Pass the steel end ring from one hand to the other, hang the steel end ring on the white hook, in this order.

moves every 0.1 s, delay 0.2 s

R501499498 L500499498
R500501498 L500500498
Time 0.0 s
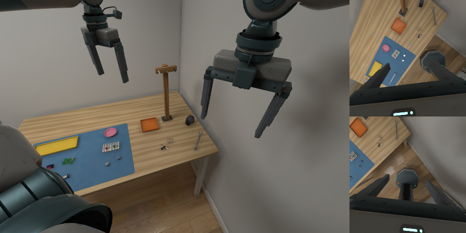C541 R535568320500600500587500451128e600482267 L436568388500600500587500451128e379504325

R500505498e499507502 L500504498e502505502
R500511498e499513502 L501510498e502512502
R501518498e499521502 L501518498e502519502
R501524498e500526502 L501524498e502524502
R501530498e500530503 L500530498e501528502
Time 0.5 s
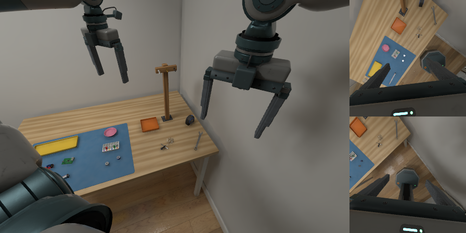C541 R535568320500600500587500451128e600482268 L436569389500600500587500451128e379505325

R500532498e500531504 L500531498e501530502
R500531499e500531504 L500531498e501530502
R500529499e500530503 L501528498e501528502
R501526498e500529502 L501525498e502527502
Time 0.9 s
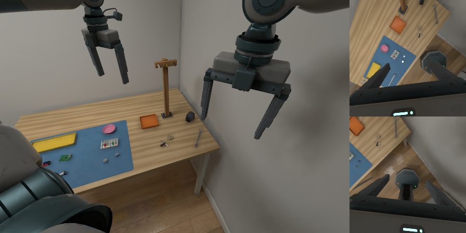C541 R535569320500600500587500451128e600482268 L436570388500600500587500451128e379504325

R501525498e500528502 L501524498e502527502
R501525498e500528502 L500525498e502526502
R500525498e499527502 L500525498e502526502
R500526499e499528502 L500525499e502526502
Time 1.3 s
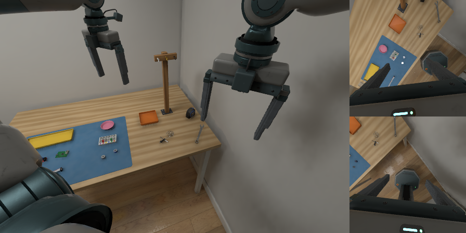C541 R535570320500600500587500451128e600483268 L436570388500600500587500451128e379505325

R500526499e499528502 L501525499e502527502
R500526499e499529502 L501526498e502527502
R501526498e500529502 L501525498e502527501
R501526498e500529502 L500526498e501527501
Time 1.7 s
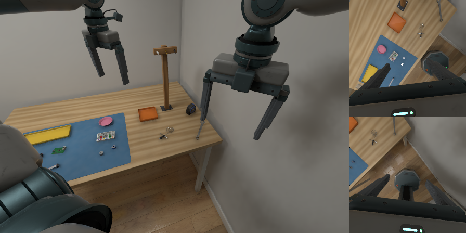C541 R535570320500600500587500451128e600483268 L436570389500600500587500451128e379505325

R501525498e500528501 L500524498e502526501
R500527498e499528502 L500526498e501527502
R500526498e499528502 L500525498e502527502
R500525498e499528502 L500525499e502527502
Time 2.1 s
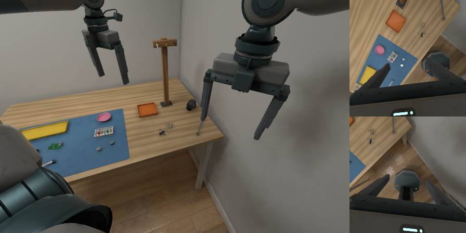C541 R535570320500600500587500451128e600482268 L436570389500600500587500451128e379504325

R500521499e499527500 L500521499e503525501
R501516499e499523499 L501516499e503521501
R501510498 L501509498
hold
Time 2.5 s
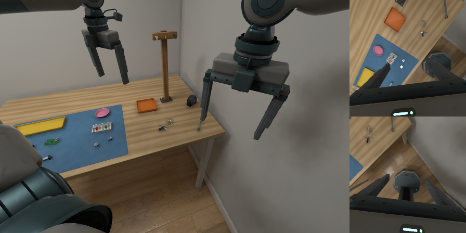C541 R535569320500600500587500451128e600483268 L436570389500600500587500451128e379505325

R500501498
hold
hold
hold
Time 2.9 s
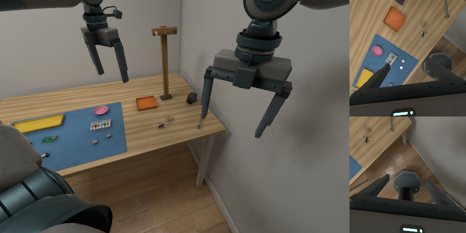C541 R535568320500600500587500451128e600482268 L436568389500600500587500451128e379504325

hold
R498503502501498500460
R495508507502496500460
R489517517504492500460
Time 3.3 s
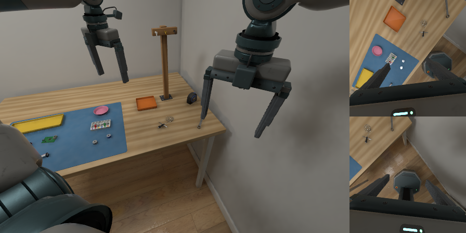C541 R535568320500600500587500451128e600482268 L436569389500600500587500451128e379504325

R483525527506488501460
R477534537508483501460e484524532
R472540544510480501478e481528536
R470544548511478501500e478532537
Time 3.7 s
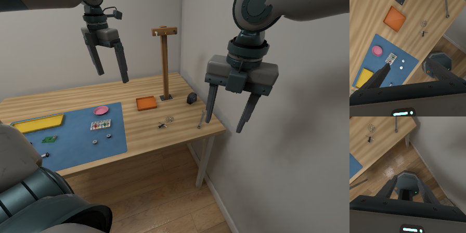C541 R531574326499600504592502460047e597487275 L436569389500600500587500451128e379504325

R469545549512478501500e479535537
R469546549512478501500e479538536
R469545550512478501500e479540535
R468545550512478502500e479543533
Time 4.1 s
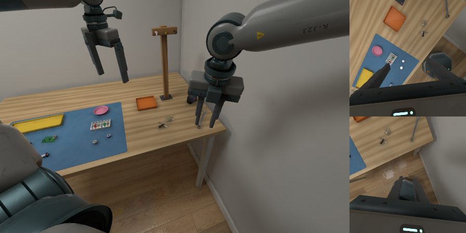C541 R521589342496599515599506485036e589497287 L436569389500600500587500451128e379503325

R468545549512478502500
R468545549512477501500
R468545549512477501500
R468545549512477501500
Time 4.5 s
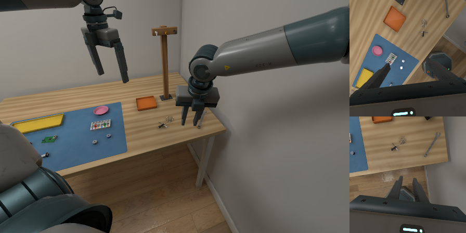C541 R511602357490597524599508508036e584508295 L436569388500600500587500451128e379503325

R468545549512478502500
R467544549513478502500
R468543548513478501500e473558517
R471539544512480501500e471554514
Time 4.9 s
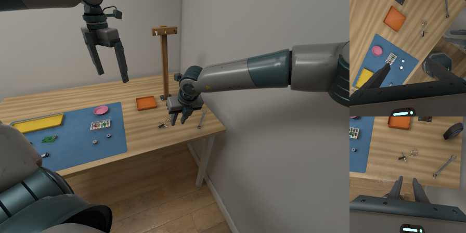C541 R499619376480593532592507537036e575531306 L436568388500600500587500451128e379503325

R475534538510483501500e474552510
R481525528508487501500e480541506
R487517519506491501500
R494508510
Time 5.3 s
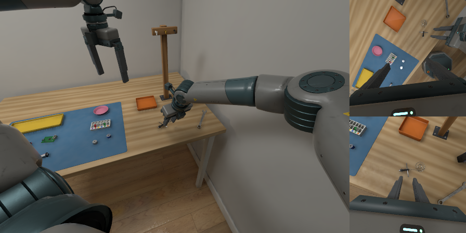C541 R490631389472589537583502556036e569544309 L436568388500600500587500451128e379503325

hold
hold
hold
hold
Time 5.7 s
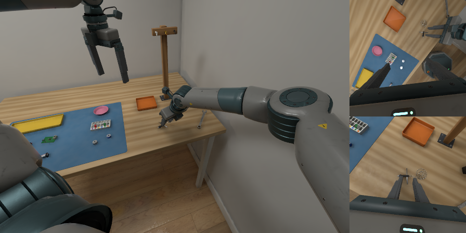C541 R487636394468587539578500563036e565551310 L436569388500600500587500451128e379503325

hold
hold
R501498498
hold
hold
R500498498
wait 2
R500503499500500500483
R500509499
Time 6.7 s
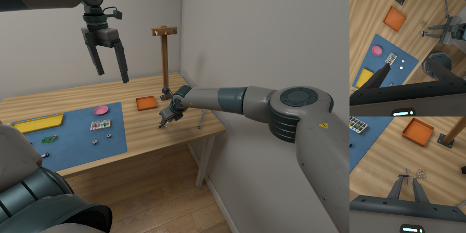C541 R487636394469586539578500562036e565551310 L436569388500600500587500451128e379503325

R500516499
R500520499
R499518499
R500514499
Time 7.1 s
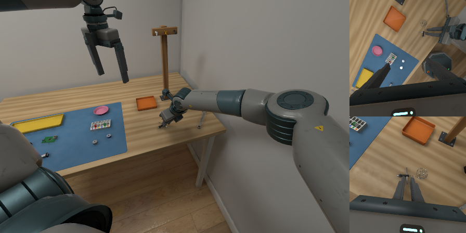C541 R487640394469587539578500562019e565553310 L436569388500600500587500451128e379503325

R500507499
hold
hold
R500501498500500499482
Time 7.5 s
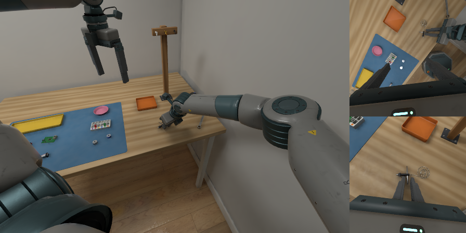C541 R487644395468586539578500563018e564557310 L436569388500600500587500451128e379504325

hold
hold
hold
hold
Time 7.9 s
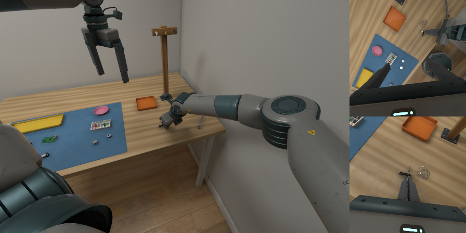C541 R487644395469587539578500563004e563557310 L436569388500600500587500451128e379504325

hold
R500496499
R500489498
R501474498
R505460496499500500500
R515451489496502498500
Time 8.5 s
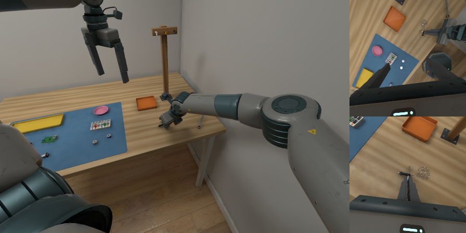C541 R487641394469587539578499562004e564554310 L436569388500600500587500451128e379503325

R526449479492503496500
R538451472489505494500
R544452466487506493500
R548454464486507493500e524458488
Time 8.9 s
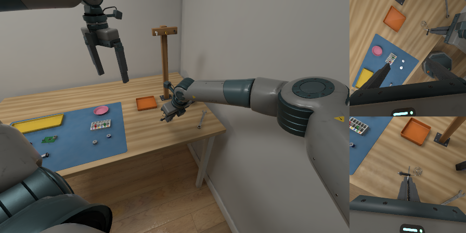C541 R492627391473589536580500561004e568545309 L436569388500600500587500451128e379503325

R549454463486508493500
R549454462486508492500
R548454462486508492500
R548453462485507492500
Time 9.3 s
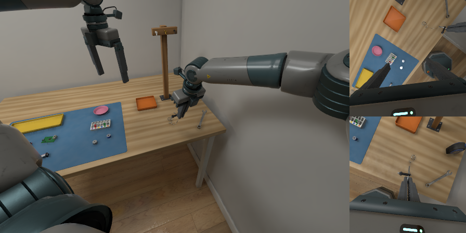C541 R509610378484596522585502553004e579527304 L436568388500600500587500451128e379503325

R549453462485507492500
R549453462485507492500e514470484
R548454463486507492500e513471483
R543456468487507493500e509475485
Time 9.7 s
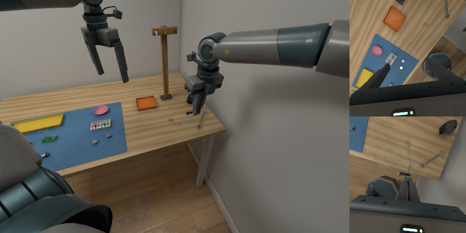C541 R525595366494599508589502545004e586515298 L436568388500600500587500451128e379503325

R536460476490507494500e505480488
R520468493495506497500
R503478512501504499500
R483489533508502502500
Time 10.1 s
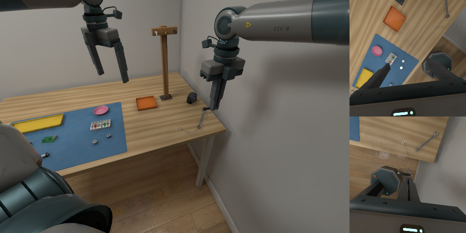C541 R537583358500600497592501538004e589509294 L436569388500600500587500451128e379504325

R468497549513501504500
R460501558517500506500
R457502562518500507500e463517518
R457502563519500507500
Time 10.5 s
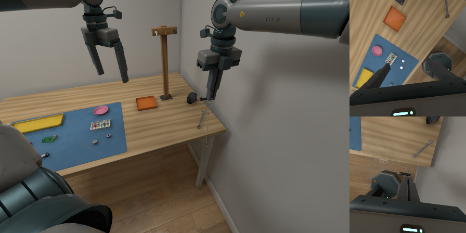C541 R529579372497600507593500536004e581510297 L436569388500600500587500451128e379504325

R457502563519500507500
R457502561519500507500
R460501559519500507500
R468501552519500507500
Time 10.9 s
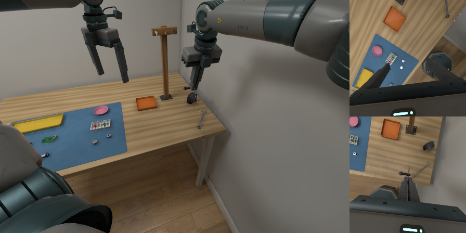C541 R515580393489596526593501536004e568516303 L436569388500600500587500451128e379503325

R476501546519500507500
R483502540520500507500
R486504536519500507500
R487513524515500506500
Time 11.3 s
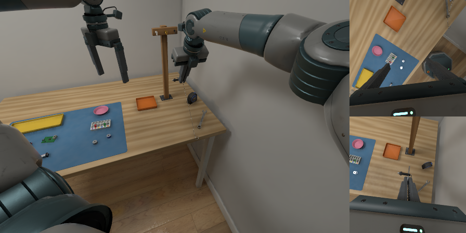C541 R506581408483589542593500536004e562522305 L436569388500600500587500451128e380503325

R488523509510500504500
R490539489e510508502
R493550474500500500500e511505500
R495558464497500499500
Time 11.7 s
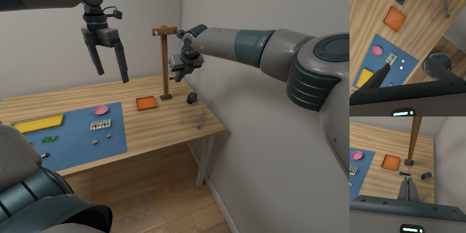C541 R501588415478580556593500536004e564526306 L436569388500600500587500451128e379503325

R494560461495500498500
R494562460495500498500
R494562461495500498500e505523505
R494562460495500498500e510535506
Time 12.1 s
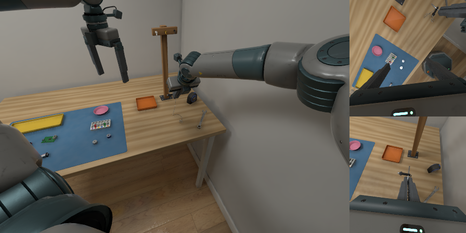C541 R499606405479581554593500536004e567526306 L436568388500600500587500451128e379503325

R494560461495500498500e510542507
R495555464495500499500e508541506
R495548469496500499500e506541505
R496538477e503535504
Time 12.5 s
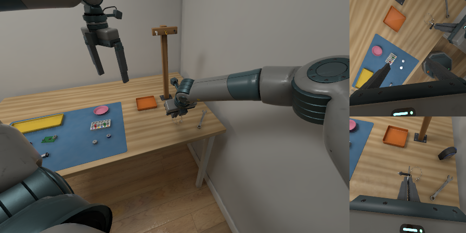C541 R497627393481585549593500536004e570535308 L436569388500600500587500451128e379503325

R498529485498500499500
R499521492
R500516496
R500509498
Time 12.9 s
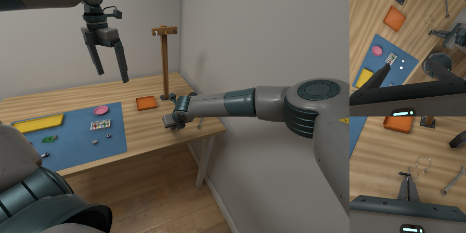C541 R496640386482587546593500536004e572546309 L436568388500600500587500451128e379503325

hold
hold
hold
hold
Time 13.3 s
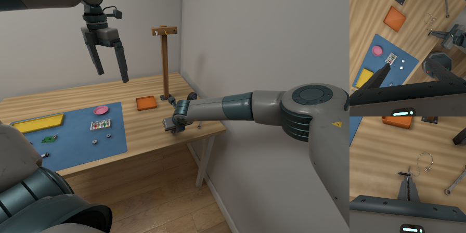C541 R496643385482587546593500536004e571549309 L436568388500600500587500451128e379503325

R501493497 L500498498500500500460
R502486496498499499500 L500498498500500500460
R506473493495499498500 L500498498500500500460
R512462489492500497500 L501499498500500500460
R523453483488500495500 L501499499500500500460
R534449475484500494500 L501499499501500500465
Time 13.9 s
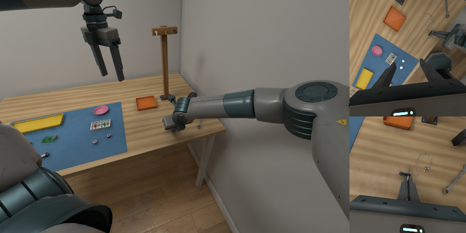C541 R497640385483588544593500536004e572546309 L436568388500600500587500451084e379503325

R542448470481499493500
R547448467479499492500
R548448466479499492500 L500499498500500500500
R548448466479499491500
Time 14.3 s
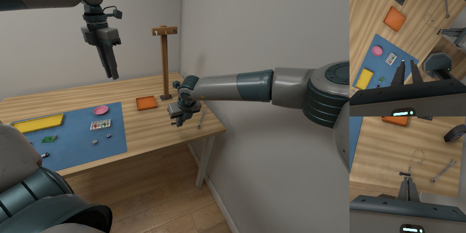C541 R506624378488595530593500536004e577535306 L437568388500600500587500451020e379503325

R548449466479499491500
R547451465479499491500
R544459465480499492500 L500498498
R539468464481499492500e501486495
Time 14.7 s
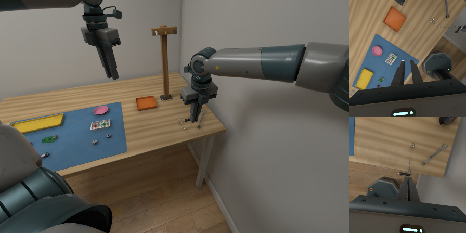C541 R522607368498600507593500537004e583526303 L436569388500600500587500451020e379504325

R533479464482499493500e500491497
R529487463483500493500
R527492462484500493500
R525496463485500493500
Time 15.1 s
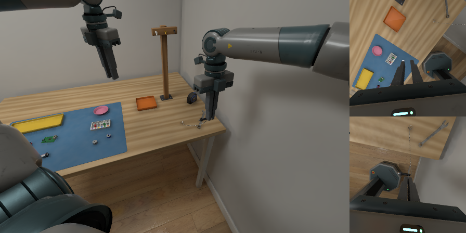C541 R535596357506599486592500539004e585520300 L436568388500600500587500451020e379504325

R521497469487499495500
R515498476490500496500
R508498486
hold
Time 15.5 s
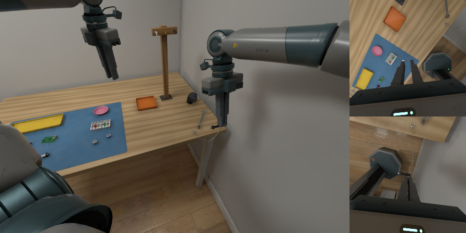C541 R543594345513594469592500539004e587520299 L436569388500600500587500451020e379504325

hold
hold
hold
hold
